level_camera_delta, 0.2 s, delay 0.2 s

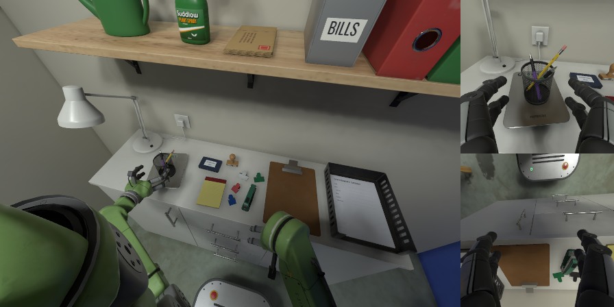R 141 619 167, 11 97 21, -95 4 30, 126, tips 18 -74 147, 18 74 147, -18 74 147, -18 -74 147. L -326 611 439, 14 34 93, 99 0 -15, 100, tips 19 58 146, 18 -58 147, -18 -58 147, -18 58 147. Camera 729, 0 74 67, 100 0 0

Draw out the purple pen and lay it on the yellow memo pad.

R500500500 L501486502495495501482t500488500i500510500m500511500r500489500
